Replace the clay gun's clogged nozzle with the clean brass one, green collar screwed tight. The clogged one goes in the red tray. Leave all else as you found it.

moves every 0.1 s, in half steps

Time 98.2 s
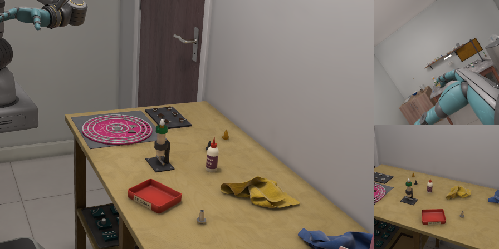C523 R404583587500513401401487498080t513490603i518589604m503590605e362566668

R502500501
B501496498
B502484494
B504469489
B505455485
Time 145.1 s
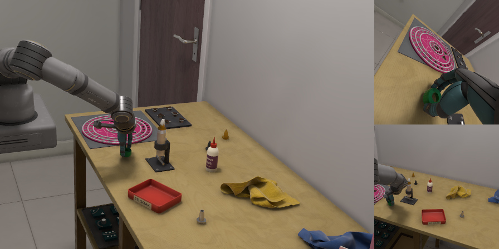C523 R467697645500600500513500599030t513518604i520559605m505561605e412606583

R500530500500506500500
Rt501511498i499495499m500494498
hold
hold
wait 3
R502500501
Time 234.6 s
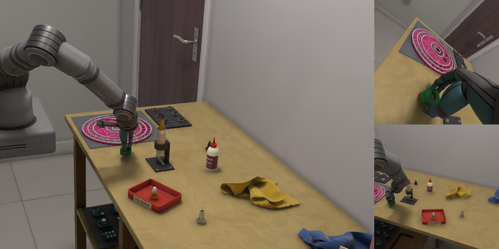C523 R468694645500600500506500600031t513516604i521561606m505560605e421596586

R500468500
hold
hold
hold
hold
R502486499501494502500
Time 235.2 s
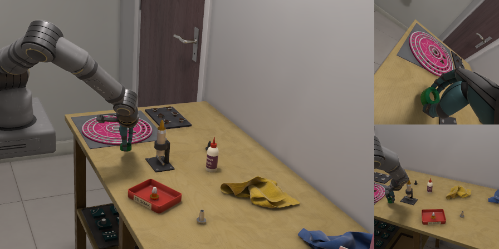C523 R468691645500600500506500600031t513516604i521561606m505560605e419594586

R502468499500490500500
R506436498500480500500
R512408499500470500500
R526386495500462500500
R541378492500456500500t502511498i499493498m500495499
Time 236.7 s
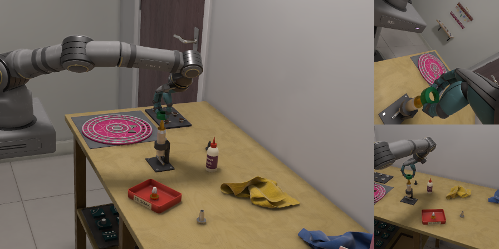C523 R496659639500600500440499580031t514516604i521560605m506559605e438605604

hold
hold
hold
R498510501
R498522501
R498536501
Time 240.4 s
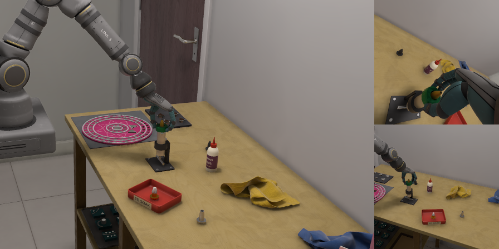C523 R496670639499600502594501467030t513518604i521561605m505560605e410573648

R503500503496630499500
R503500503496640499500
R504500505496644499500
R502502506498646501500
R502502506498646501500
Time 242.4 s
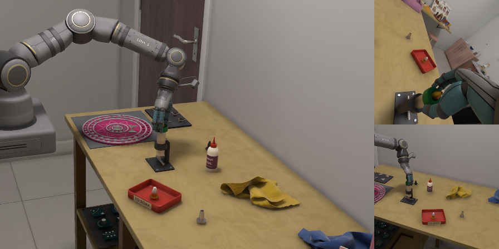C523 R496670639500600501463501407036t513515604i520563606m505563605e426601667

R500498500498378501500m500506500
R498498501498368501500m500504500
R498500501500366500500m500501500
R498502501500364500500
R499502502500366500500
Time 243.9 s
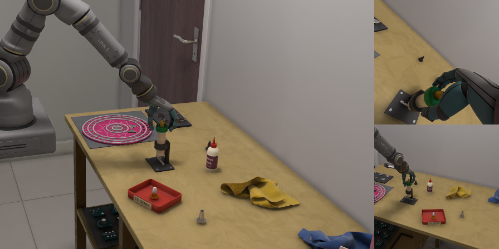C523 R495671639499600499598501521046t513510604i520569606m505569605e413572619

R504494501504426499500
R504494501502408499500
R504494499502390501500e532582380
R503496497502374499500
R501498498504366499500
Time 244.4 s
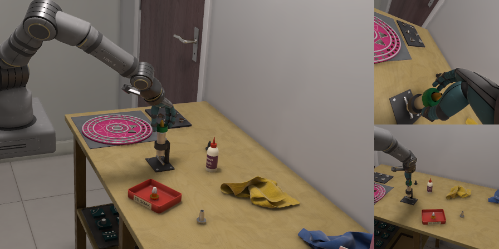C523 R496670639499600499560501580046t513510604i520569606m505569605e418584595

R501500498502364499500
R501500498502366499500
R500502500501376502500
R498502499501394502500
R498502501501428502500
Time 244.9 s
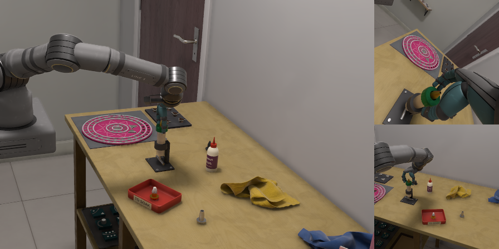C523 R496670639500600501473500596046t513510604i520569606m505569605e433604594

hold
R498500501498486501500
hold
hold
R500498500
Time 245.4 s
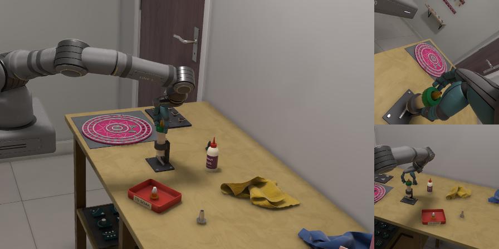C523 R496670639500600500458500591046t513510604i520569606m505569605e436607598

Rt500506500i500495500m500495500
hold
Ri500495500m500495500
Rt500504500i500494500m500495500
R500500500500502500500t500504500i500494500m500495500
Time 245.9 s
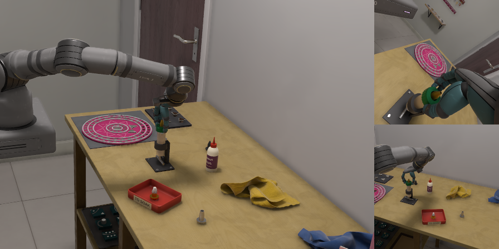C523 R496670639500600500458500591033t513516605i520562606m505562606e436607598

R500500500500504500500t500499500i500494500m500495500
R500500500500510500500t500505499i499497499m500498499
R500500500500516500500t501513497i499494498m500495498
R502500499500534500500t502521495i498491498m500492497
R500500500500558500500i499491498
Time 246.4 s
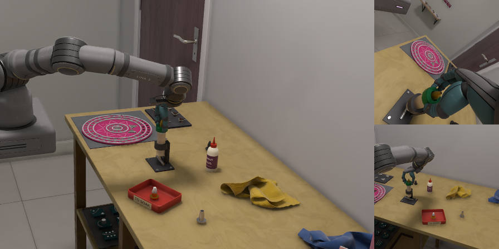C523 R496670639500600500469500595030t513517604i520560605m505560605e434605596

R500498500500584500500i499489497m500491497
R500498500500608500500
R500498500500624500500
R500498500502634499500
R500500500502638499500
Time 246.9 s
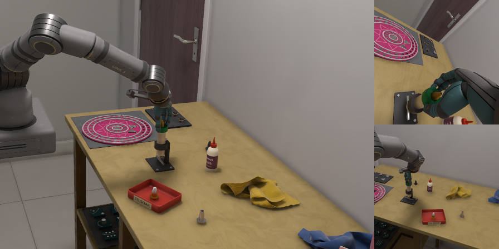C523 R496670639499600499538501593030t512517604i521559605m505560605e422590592

R498502501500638500500
R500500500500626500500
R500500500499602498500
R500498500499578498500
R500500500499564498500t505519495i498490498
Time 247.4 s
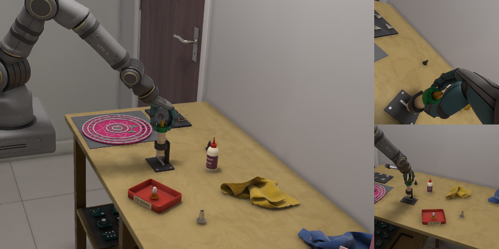C523 R496670639499600500594501535030t511517604i521560605m505560605e414573614

R500500500500558500500
R501500502500556500500e488490608
R501500502500556500500
R501500502498556501500e486506608
R501498502498556501500
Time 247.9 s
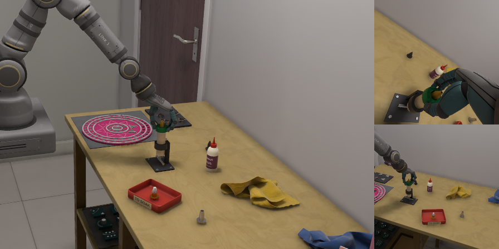C523 R496670639500600502600501490030t513518604i521561605m505561605e411571635

R501498504496558501500e487518600
R501500502496578501500
R502500501496602501500
R502498501496622499500
R503496503496632499500
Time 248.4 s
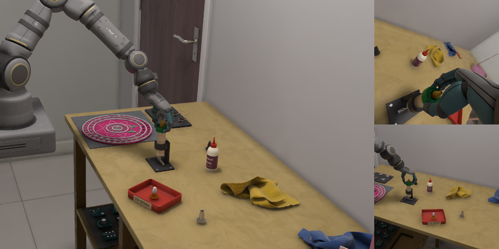C523 R496670639500600502573502432030t514517604i521560605m505560605e410578658

R503498503496636499500
R503498503496636501500
R501498504496636501500
R501498504499636502500
R501500504499626502500
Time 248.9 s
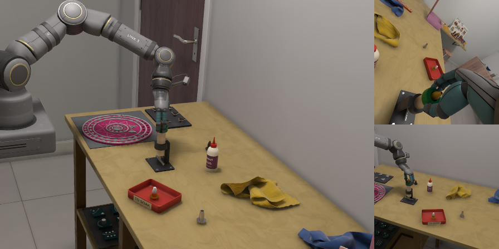C523 R496670639501600501485501401030t513517604i521559605m505560605e421596669

R501500504499610502500
R501500502499576502500
R501498502
hold
hold
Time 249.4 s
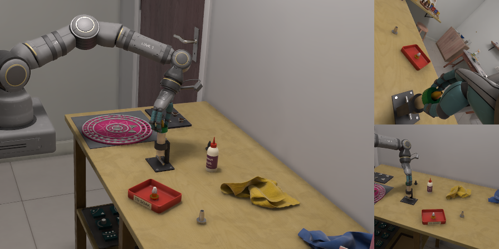C523 R496670639501600500446500416030t512517604i521559605m505560605e431606664

hold
R501498502501496502500t503517496i498492498m500493498
R501498502501492502500t501507499i499497499m500497499
R501498502501484502500t500499500i500501500m500501500
R501498502500472500500t500499500m500501500
R501498502500446500500t500498500i500501500m500501500
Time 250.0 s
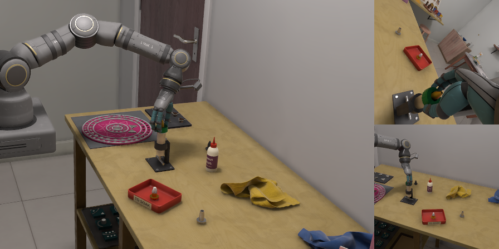C523 R496670639500600500451501413033t512515604i520561605m505562605e430604665

R501500502500420500500t500498500i500502500m500502500
R501498502500394500500t500496500i500505500m500504500
R500500500498378501500t500495500i500507500m500507500
R500498500498368501500i500505500m500505500
R500500500498364501500t501498500
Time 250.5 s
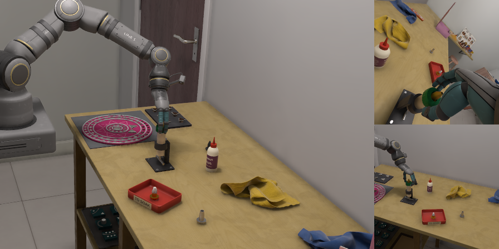C523 R496670639500600501511501401044t512511604i521568605m505568605e416591669

R500500500500364500500
R498502501500366500500
R498502501502374499500
R499502502502384499500
R501498502501398498500
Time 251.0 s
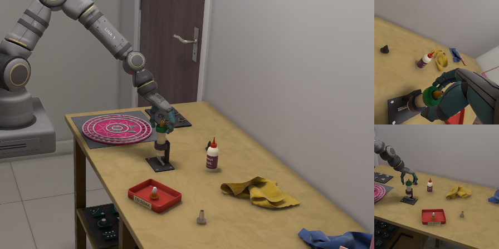C523 R495671639498600500590502457046t513510604i521569605m505569605e410575653

R504494501501414498500
R504494499501430498500
R504494499501440498500
R504494499501444498500e511500388
R504496499502440499500
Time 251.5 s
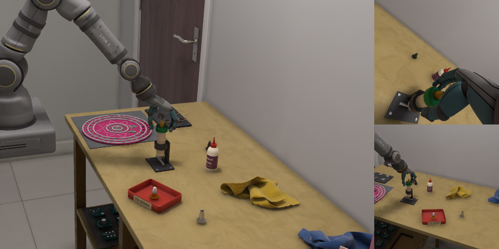C523 R495671639499600499600501508046t513510604i521569605m505569605e412571629

R504496499502436499500e512520378
R504496499502430499500
R504496499504426499500e513542382
R504496501504408501500
R504496501504390501500
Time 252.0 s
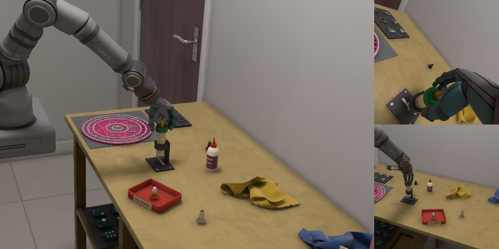C523 R496671639499600499583501555046t513510604i521569605m505569605e415577605

R504496499502374499500
R503496497502366499500
R501498496502364499500
R499500498502366499500
R499502498502378499500
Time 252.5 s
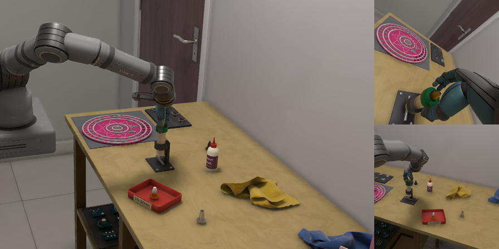C523 R496670639500600500515500599046t513510604i521569605m505569605e427597591

R498502499501394502500
R498502499501428502500
R498500501499460502500
hold
R500500500
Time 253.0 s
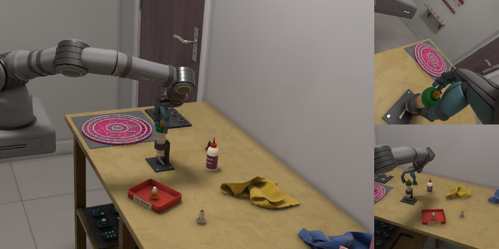C523 R496670639500600500458499591046t513510604i521569605m505569605e436607598

hold
hold
Rt500506500i499495500m500495500
hold
R500498500499502498500i500495500m500495500
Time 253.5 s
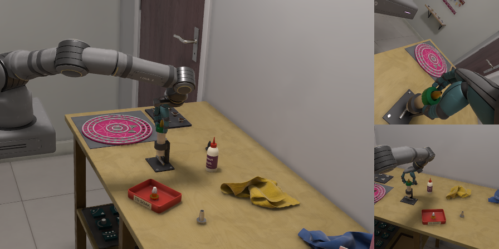C523 R496670639499600500457500590037t513514604i520565605m505565605e436607598

Rt500504500i500495500m500495500
R500498500500504500500t500504500i500495500m501495500
R500500500500506500500t500499500i500497500m501495500
R500500500500514500500t500504499m500498499
R500500500500524500500t501512498i499495499m500496498
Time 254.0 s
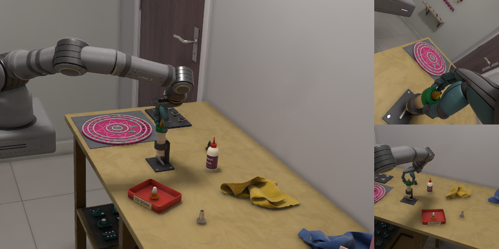C523 R496670639500600500462500593033t513516604i520561606m506561605e435606597

R500500500500548500500t501519496i499492498m499493497
R500500500500572500500t502518496i499491498m499492498
R500498500500600500500t502519496i499490498m500491498
R500498500502620499500
R500500500502632499500t502519495
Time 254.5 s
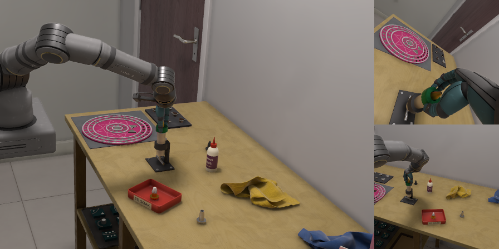C523 R496670639500600500521500598030t513517604i520560605m505560605e426596592

R500500500502636499500
R499502502500636500500
R499502502500632500500
R500500500500612500500
R500500500499588498500
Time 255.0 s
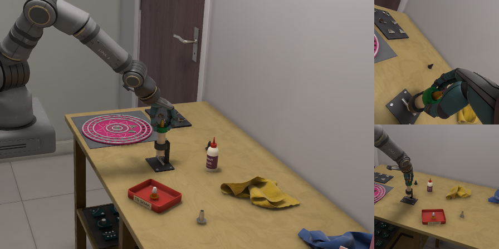C523 R496670639499600500590501544030t511518604i520560605m506561605e415576607

R500500500499570498500
R501500502500560500500e488478608
R501500502500558500500
R501500502500556500500t504518496m499490497
R501500502498556501500e487502612
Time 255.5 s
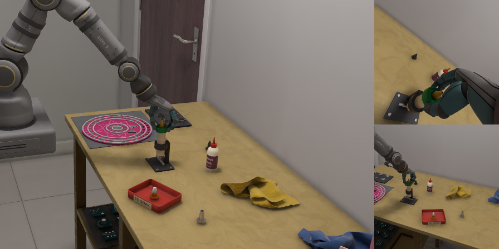C523 R496670639500600501600500501030t513518604i521561606m505561605e412571630

R501500502498556501500
R502500501498556501500
R502500501496568501500e489528605
R502500501496592501500
R502498501496614501500
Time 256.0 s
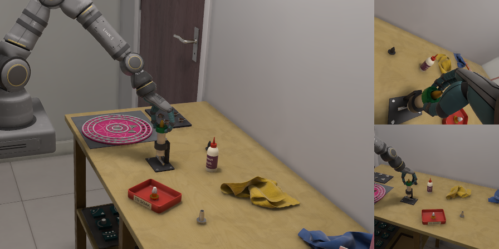C523 R496670639499600502592502460030t514518604i520561606m505560605e410574650

R503498503496630499500
R503498503496634499500
R503498503496636501500
R503498503496636501500t501520495m500493498
R503500503498638501500
